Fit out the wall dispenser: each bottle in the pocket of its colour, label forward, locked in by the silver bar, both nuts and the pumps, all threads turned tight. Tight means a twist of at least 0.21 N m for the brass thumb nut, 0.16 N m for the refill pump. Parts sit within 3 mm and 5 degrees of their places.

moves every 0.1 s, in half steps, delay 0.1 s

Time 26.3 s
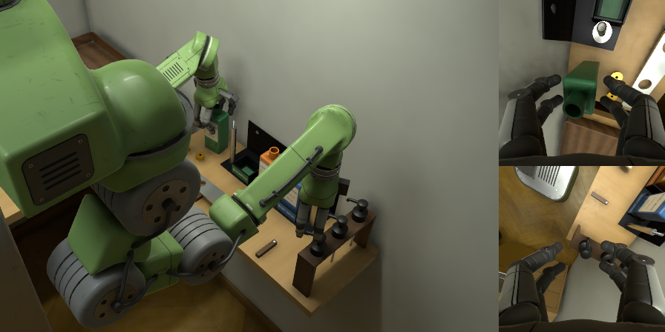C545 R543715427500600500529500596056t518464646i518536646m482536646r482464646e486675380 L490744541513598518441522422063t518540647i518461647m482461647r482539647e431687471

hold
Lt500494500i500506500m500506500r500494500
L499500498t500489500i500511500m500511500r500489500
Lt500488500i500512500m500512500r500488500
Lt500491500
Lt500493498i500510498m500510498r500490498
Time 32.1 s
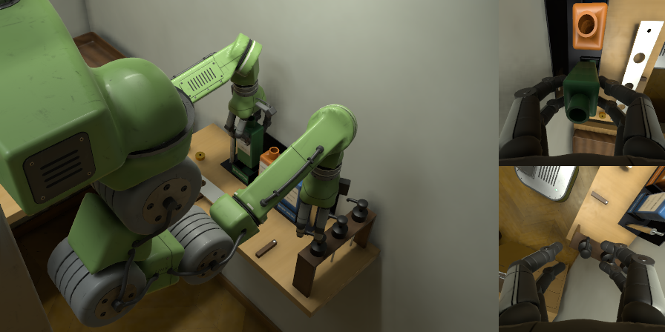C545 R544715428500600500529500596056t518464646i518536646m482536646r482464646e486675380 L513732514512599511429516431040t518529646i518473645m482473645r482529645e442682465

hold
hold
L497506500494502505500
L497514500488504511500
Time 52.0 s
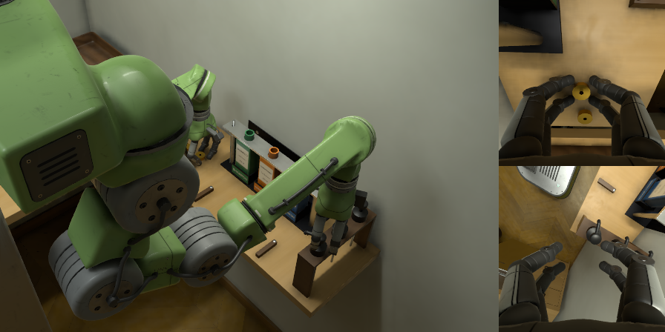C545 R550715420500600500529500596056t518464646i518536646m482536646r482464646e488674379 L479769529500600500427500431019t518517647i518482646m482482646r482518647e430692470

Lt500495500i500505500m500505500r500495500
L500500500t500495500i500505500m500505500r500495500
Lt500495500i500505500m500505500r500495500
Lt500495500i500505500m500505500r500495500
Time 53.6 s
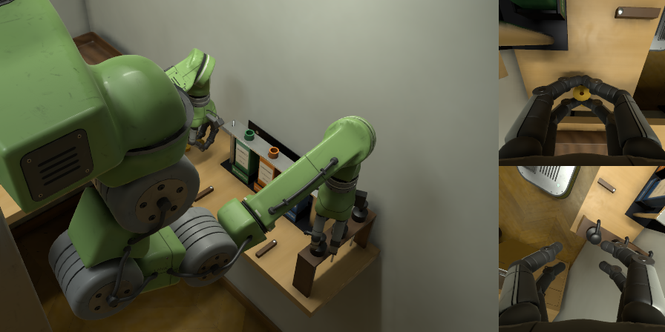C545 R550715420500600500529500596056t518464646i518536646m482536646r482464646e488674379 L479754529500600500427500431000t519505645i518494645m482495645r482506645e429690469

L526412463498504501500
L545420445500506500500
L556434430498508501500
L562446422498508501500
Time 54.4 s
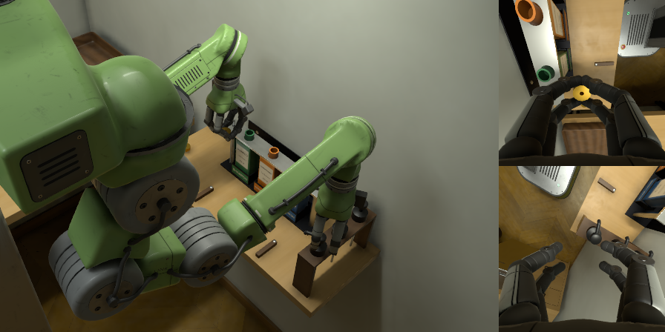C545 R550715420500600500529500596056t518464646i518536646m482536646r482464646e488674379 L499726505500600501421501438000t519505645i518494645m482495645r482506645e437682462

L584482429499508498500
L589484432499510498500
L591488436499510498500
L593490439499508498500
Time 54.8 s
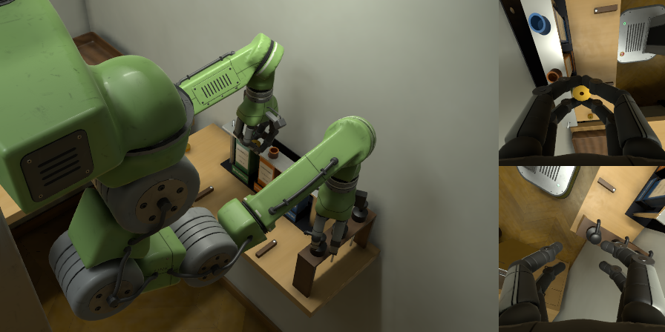C545 R550715420500600500529500596056t518464646i518536646m482536646r482464646e488674379 L517722490499600500417500444000t519505645i518494645m482495645r482506645e449678459

L596494442500508497500
L595496448500510497500
L586500456500508497500
L573504465500506497500
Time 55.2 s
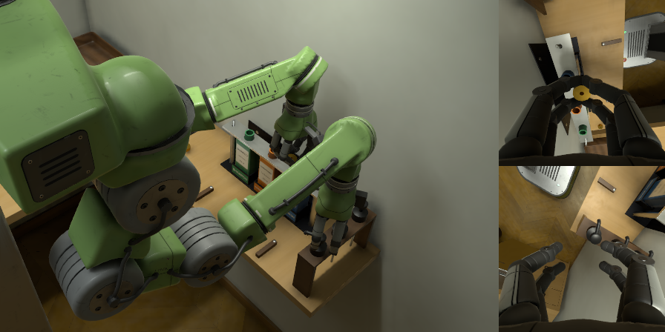C545 R551715420500600500529500596056t518464646i518536646m482536646r482464646e488674379 L538721477499600500414499449000t519505645i518494645m482495645r482506645e465670457

L554506474500504497500
L536508484499504496500
L520512493
L507514496
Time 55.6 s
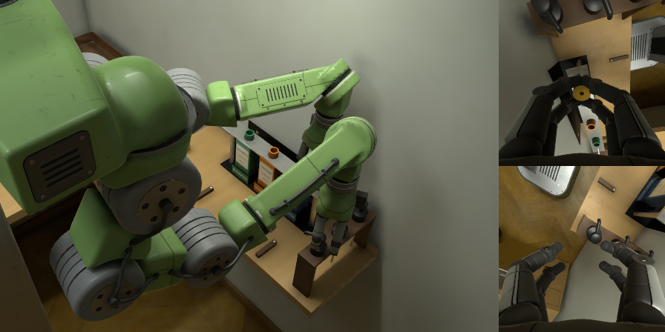C545 R551715420500600500529500596056t518464646i518536646m482536646r482464646e488674379 L552722471499600500412499453000t519505645i518494645m482495645r482506645e476661455

R496498501 L502516499
L497516500500500500500
L496508501
hold
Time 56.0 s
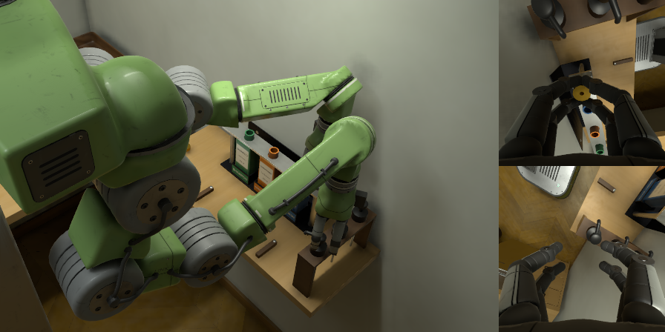C545 R550715420500600500529500596056t518464646i518536646m482536646r482464646e488674379 L553726470500600500412500453000t519505645i518494645m482495645r482506645e477660455

L496500501
hold
hold
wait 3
L493496501
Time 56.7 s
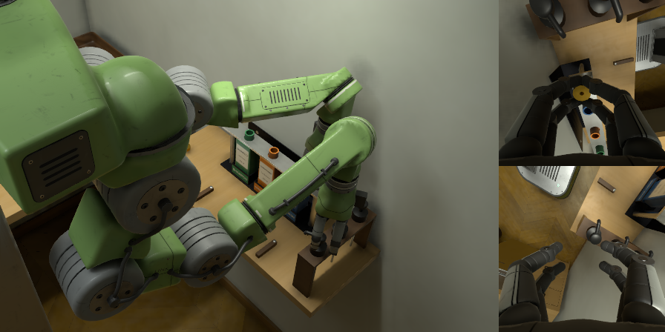C545 R550715420500600500529500596056t518464646i518536646m482536646r482464646e488674379 L553727470500600500412500453000t519505645i518494645m482495645r482506645e477660455

hold
hold
hold
L496502501
L496506501
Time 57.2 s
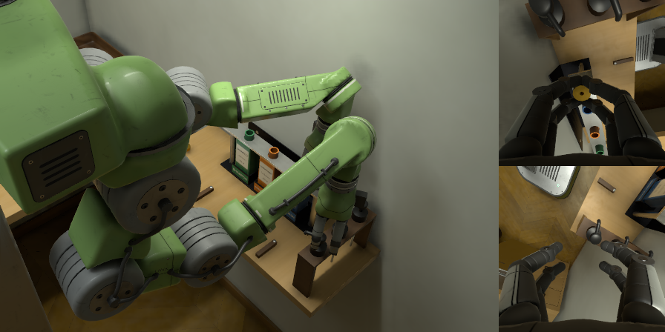C545 R550715420500600500529500596056t518464646i518536646m482536646r482464646e488674379 L553727471500600500412500453000t519505645i518494645m482495645r482506645e477661455

L496510501
L496514501
L494516500
L494516500
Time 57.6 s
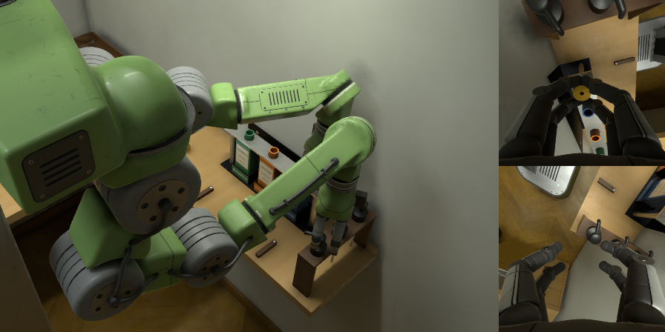C545 R551715420500600500529500596056t518464646i518536646m482536646r482464646e488674379 L553729471500600500412500453000t519505645i518494645m482495645r482506645e477661455

L494522500t499490495
L494520500
hold
Lt499493497i500512495m500511495r500489495
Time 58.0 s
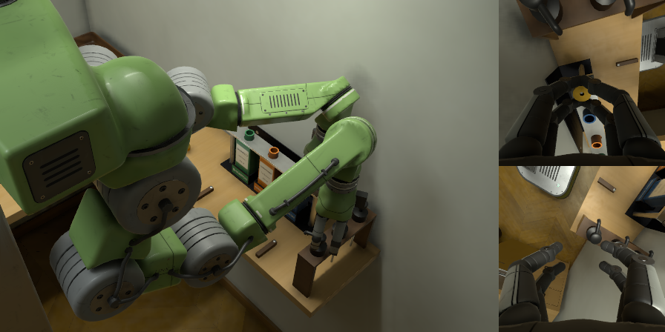C545 R551715420500600500529500596056t518464646i518536646m482536646r482464646e488674379 L553733471500600500412500453000t519503644i518496644m482497644r482503644e477661455

L492498499t499492496i500514493m500513494r500488494
Lt499491496i500515493m500514493r500487493
L493500501500504500500t499488494i500520489m500519490r500482490
L493500501500520500500t499478486i500533477m500532477r500469478
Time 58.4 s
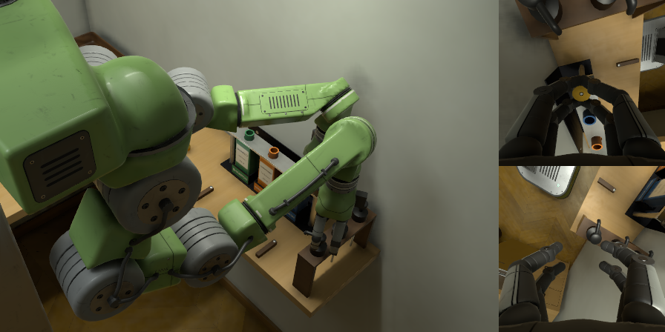C545 R551715420500600500529500596056t518464646i518536646m482536646r482464646e488674379 L553733471500600500412500453000t519502644i518495645m482497644r482503644e477662455

L492500499500542500500t499473480i500540468m500538468r500462469
L492500499500572500500i500540467m500539468r500461468
L493500501500598500500
L493500501500612500500
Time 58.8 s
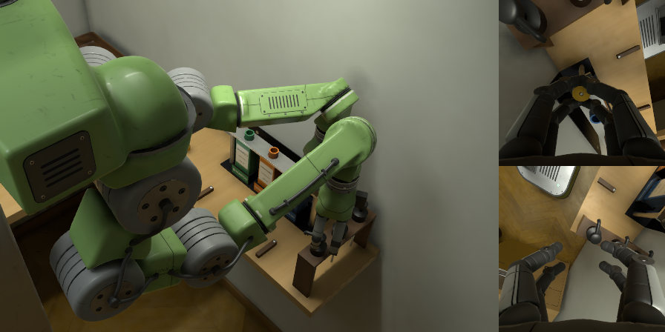C545 R551715420500600500529500596056t518464646i518536646m482536646r482464646e488674379 L553733471500600500402500482000t520501644i518495645m482497644r482503644e477662455

L492500499500614500500
L492500499501614502500i500542466
L492500499501614502500
L492500499500614500500
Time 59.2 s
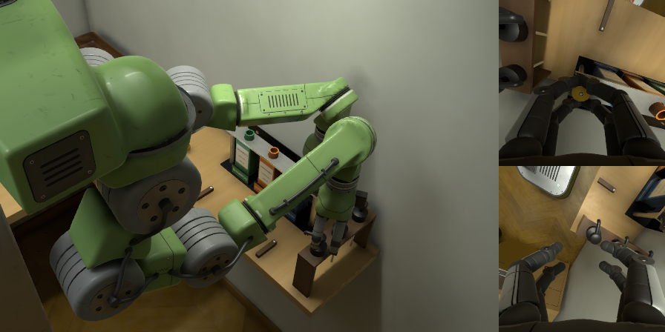C545 R551715420500600500529500596056t518464646i518536646m482536646r482464646e488674379 L553733471500600500420500560000t520500643i518494646m482497644r482503644e477660455

L492500499500614500500
L492500499500614500500i500543465
L492500499501614502500t498476483i500543464
L492500499501614502500
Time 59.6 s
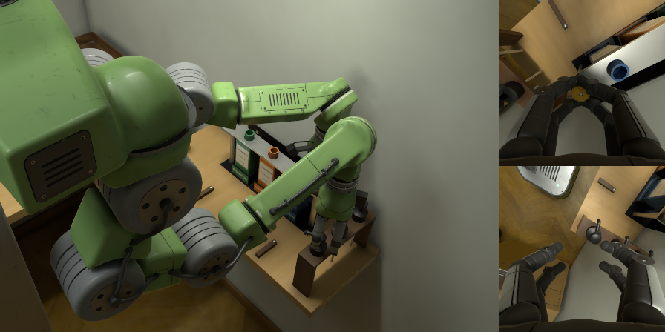C545 R551715420500600500529500596056t518464646i518536646m482536646r482464646e488674379 L553733471501600500492500600000t520499642i518493646m482497644r482503644e477659455

L492500499500614500500i500544463
L490500501500614500500e503502503
L490500501500614500500e503506503
L490500501501614502500
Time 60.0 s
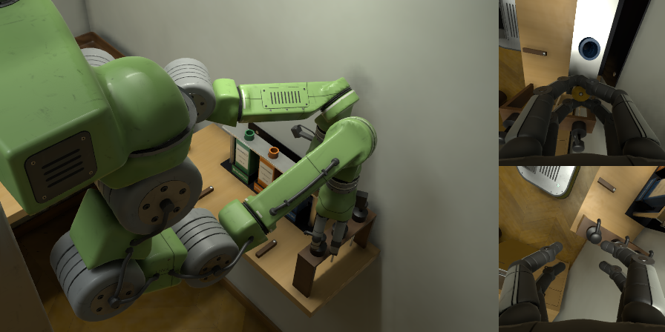C545 R551715420500600500529500596056t518464646i518536646m482536646r482464646e488675379 L553733471501600500569500572000t520499642i518492647m482497644r482503644e478657455

L490500501500606500500e501500502
L491500502500568500500e500502500
Le500500500
Lr500460467
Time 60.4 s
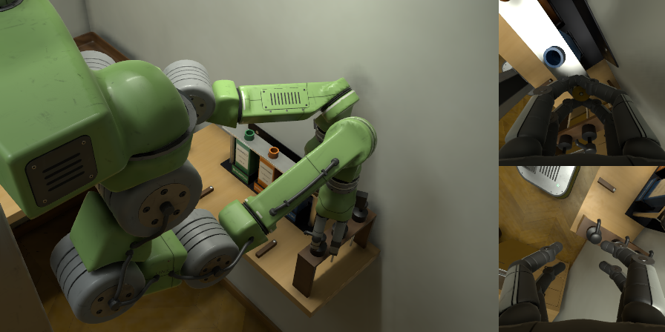C545 R551715420500600500529500596056t518464646i518536646m482536646r482464646e488675379 L553733471500600500599500510000t520499642i518492647m482497644r482504645e478657455

Lm500538468
Rt500502500i500497500m500497500r500502500 Li500545463m500537469
Rt500508500i500492500m500492500r500508500 Lt499486490i500534475m500526480r500471479
Rt500511500i500488500m500488500r500512500 Lt499507501i500508493m500501497r500496496
Rt500511500i500488500m500488500r500511500 Lt499522504i500488499m500481503r500516501
Rt500501500i500497500m500497500r500503500 Lt499523505i500483501m500479504r500518502
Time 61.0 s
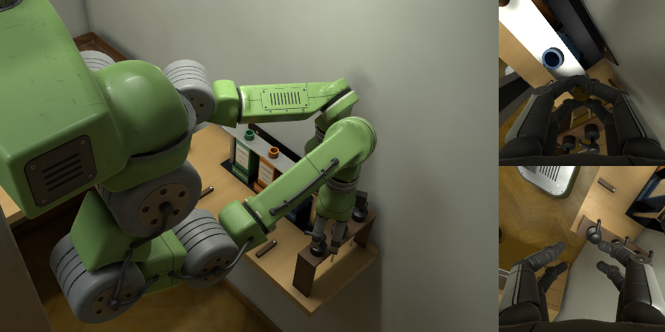C545 R551715420500600500529500596044t518470646i518530646m482530646r482470646e488675379 L553733471500600500600500509000t520500642i518494646m482498643r482505645e478657455

Rt500509498i500487497m500487497r500513497 Lt499521504i500480503m500476504r500521503
Rt500503500i500497500m500497500r500503500 Lt499509501i500489502m500487502
Rt500506499i500491498m500492498r500508498 Lt499502500r500504501
Rt500512496i500482493m500482493r500517494 Lm500499500
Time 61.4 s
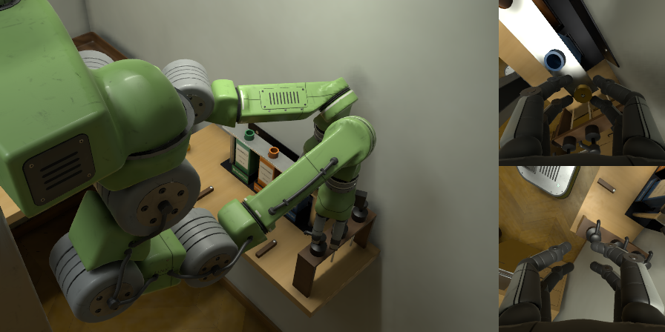C545 R550715420500600500529500596024t518479645i518519645m482519645r482481645e488675379 L553733471500600500600500509031t519525647i518478646m482477646r482524646e478657455

Rt500500501i500499500m500499500r500501500 Lt500498500m500502500r500498500
Rt500496502i500507503m500506503r500494503
hold
hold
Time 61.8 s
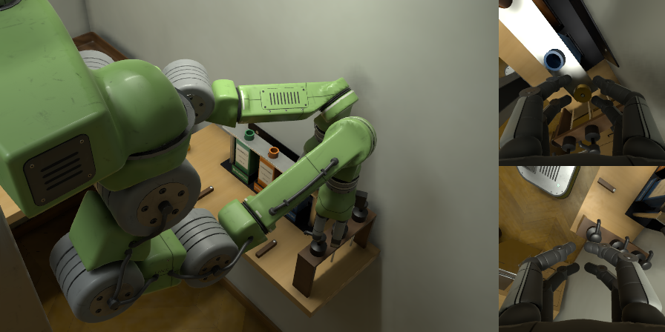C545 R550715420500600500529500596017t518482645i518514644m482514644r482485644e488675379 L553733471500600500600500509030t518523647i518477646m482476647r482524647e478657455

hold
hold
Rm500501500
R497498503500494500500 L494496500
R497502518500464500500 L494480500
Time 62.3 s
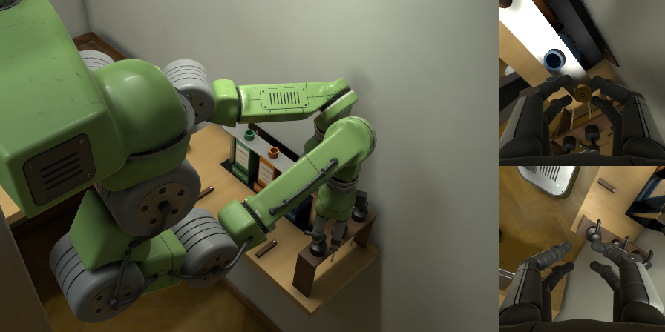C545 R550715420500600500529500596027t518478647i518522647m482521647r482479647e488675379 L553733471500600500600500509030t518523647i518477646m482477647r482523647e478657455

R499504538500430500500 L493462501
R498506549500410500500 L478460506i500501500
R499504554502402499500 L458468513
R499504554502400499500 L426482522
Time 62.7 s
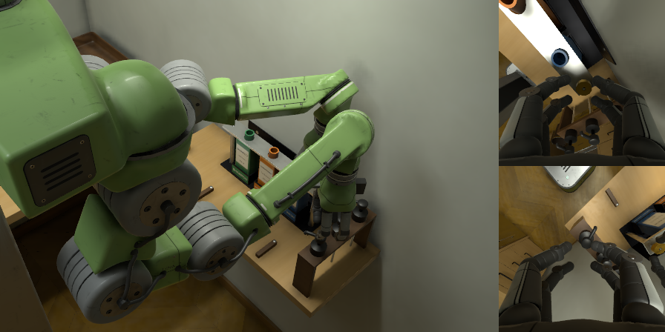C545 R551717427499600500486500599028t518478647i518522647m482522647r482479647e491673382 L551728471500600500600500509031t518523647i518476647m482477647r482523647e475658455

R499504554502400499500 L400492529
R497506554502400499500 L386500534
R498506552502400499500 L384506538
R501506552502400499500 L388514542500498503500
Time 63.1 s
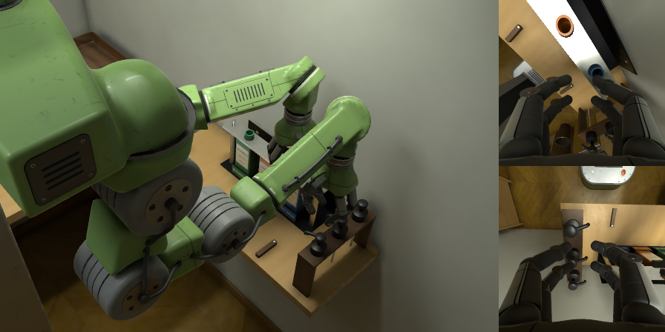C545 R551718439499600500422499563028t518478647i518522647m482522647r482479647e495670388 L533725477501600500600499509030t518523647i518477647m482477647r482523647e458668455

R502506554502400499500 L392518547
R502506554502400499500 L396520551
R501506552502400499500 L398524557
R501506552502400499500e515476535 L404526563e466512503
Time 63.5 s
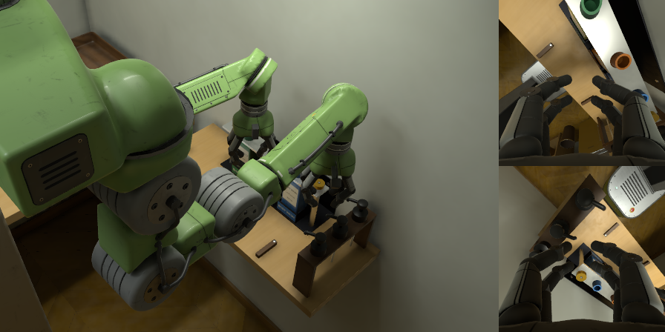C545 R552720450499600500400499493028t518478647i518522647m482522647r482479647e499666395 L510728487501600500599499510030t518523647i518477647m482477647r482523647e439675455

R501506552502400499500 L409528569500498503500e451520508
R501506552502400499500 L414532575e460520512
R500506551502400499500e516498536 L420536578e469512516
R501504547503408497500e515508535 L428534585e489498512
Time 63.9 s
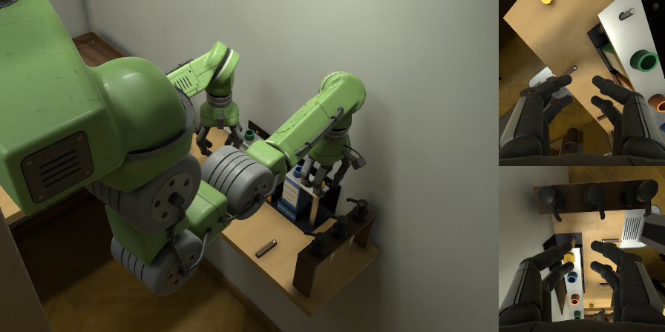C545 R552722462499600499432499427028t518478647i518522647m482522647r482479647e502662404 L491735502500600499599500511030t518523647i518477647m482477647r482523647e428680457

R502506538502422499500 L435538586
R501500523502454499500 L442540588503498500500
L445546589
L451554583
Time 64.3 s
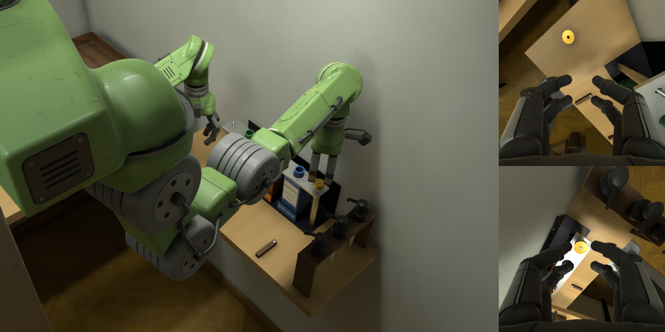C545 R553723471500600500480500402028t518478647i518522647m482522647r482479647e505661410 L477743521500600499599500512030t518523647i518477647m482477647r482523647e425680463

L458558574
L471556552
L484546527
L494526508
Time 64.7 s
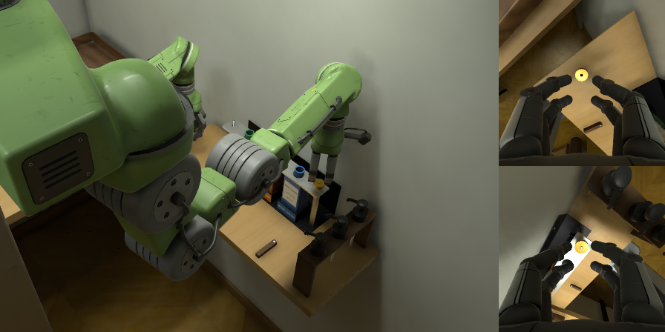C545 R553723471501600500481500402028t518478647i518522647m482522647r482479647e505661409 L468755537500600500599500512030t518523647i518477647m482477647r482523647e426682473

L499506498502498499500
hold
hold
hold
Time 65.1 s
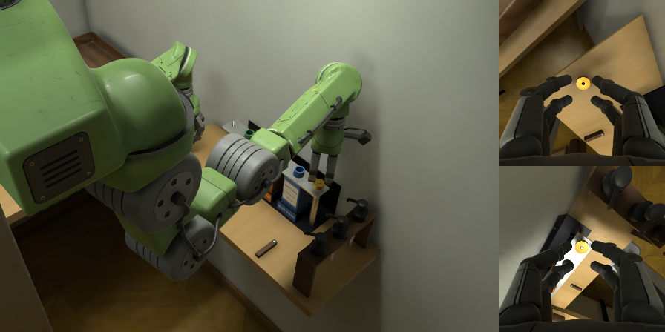C545 R553723471501600500481500402028t518478647i518522647m482522647r482479647e505661409 L467759538500600500599500513030t518523647i518477647m482477647r482523647e426683473

hold
L502500499
L503500497
hold
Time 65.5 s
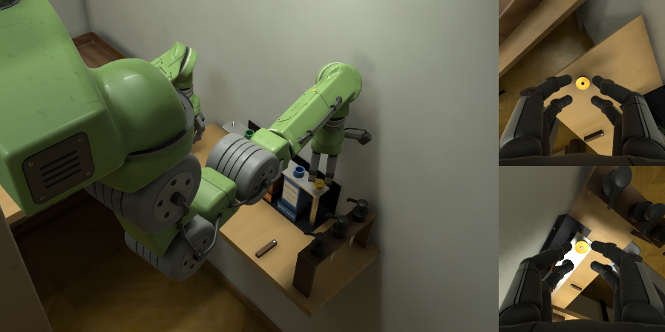C545 R553723471501600500481500402028t518478647i518522647m482522647r482479647e505661409 L467759538500600500599500513030t518523647i518477647m482477647r482523647e426683473

hold
hold
R499514498 L500512497t500498499i500503499m500503499r500497499
R499528498 L502528496t500494499i500508498m500508498r500492498
R499532498 L502532496500502500500t500498499i500503499m500502499r500498499
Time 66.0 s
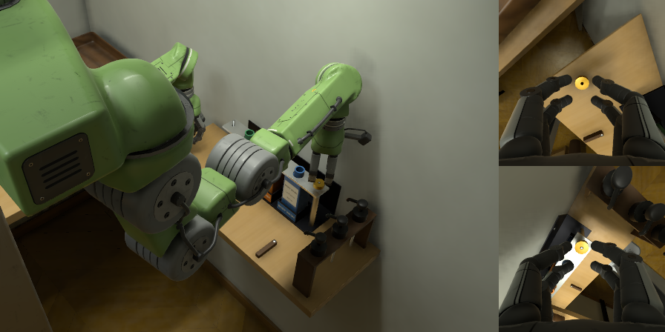C545 R553724471501600500481500402028t518478647i518522647m482522647r482479647e505662409 L468760538500600500599500513029t518522647i518477647m482477647r482523646e426684474

R502530499 L503530497t500501501i500499501m500499501r500501501
R500528497 L500526497t500503501
R497522497 L499524496m500498501r500502501
R497512497 L497514497i500499500
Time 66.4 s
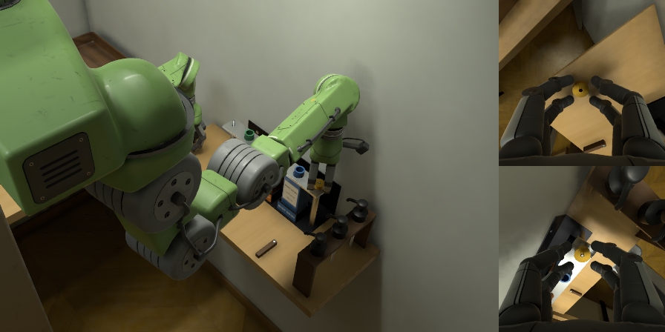C545 R553731471500600500481500402028t518478647i518522647m482522647r482479647e505665410 L468767538500600500599500512025t518521647i518480647m482479647r482521646e427685475

L499502498
hold
Li500499500m500499500
Lt500497500i500502500m500503500r500497500
Lt500495500i500505500m500505500r500495500
L497500497t500495500
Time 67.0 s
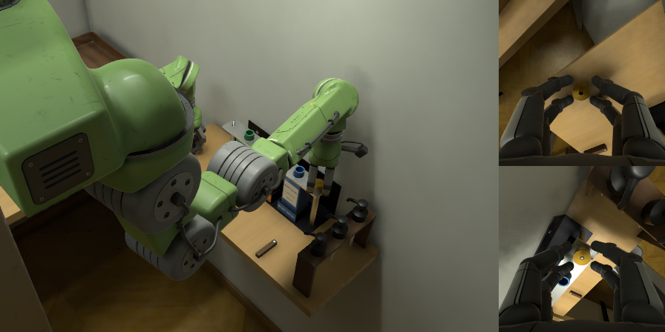C545 R553732471501600500481500402028t518478647i518522647m482522647r482479647e505666410 L468769538500600500599500512026t518521647i518479646m482479646r482521647e427686475

Lt500495500i500505500m500505500r500495500
Lt500495500i500505500m500505500r500495500
Lt500495500i500505500m500505500r500495500
Lt500495500i500505500m500505500r500495500
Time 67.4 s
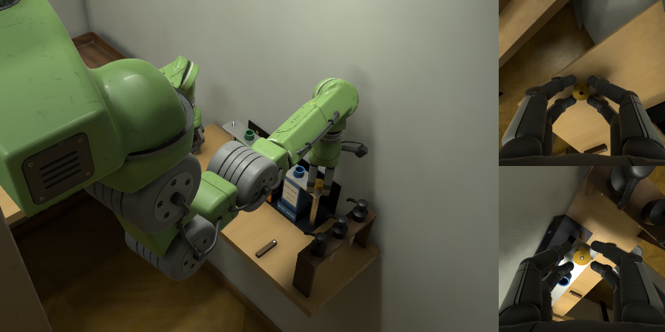C545 R553732471501600500481500402028t518478647i518522647m482522647r482479647e505666410 L468769538500600500599500512014t518515647i518485647m482485647r482516647e427686475

Lt500495500i500505500m500505500r500495500
Lt500495500i500505500m500505500r500495500
Lt500494500i500505500m500505500r500495500
Lt500500499i500502500m500499500r500495500
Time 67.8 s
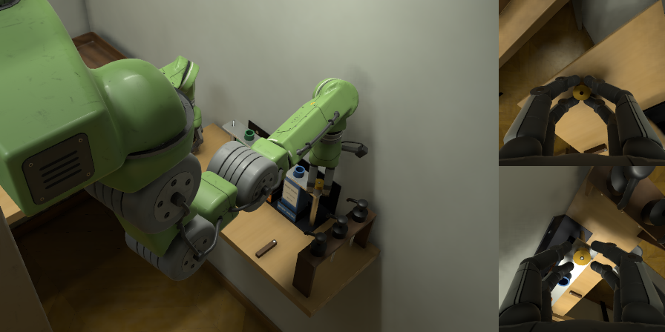C545 R553732471501600500481500402028t518478647i518522647m482522647r482479647e505666410 L468769538500600500599500512004t518510647i518490647m482489647r482510647e427686475

Lt500496498i500506498m500506498r500495498
Lt500491496i500513494m500513494r500488494
Lt500486494i500519490m500520490r500482490
L499496498500498500500t500488493i500517490m500518490r500483490
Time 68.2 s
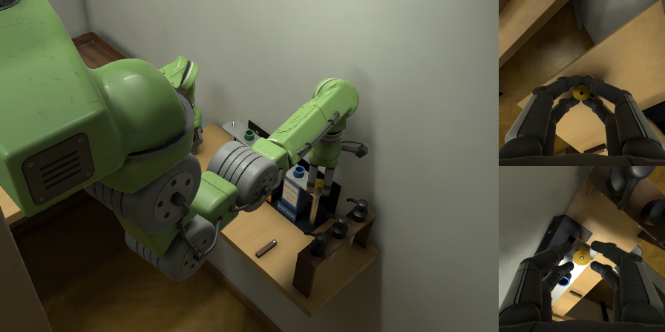C545 R553732471501600500481500402028t518478647i518522647m482522647r482479647e505666410 L468769538500600500599500512000t518507646i518493646m482492646r482507646e427686475

L500476497500494500500t500488494i500518491m500517491r500483491
L503450497500486500500
L512430492500454500500
L522422489500418500500
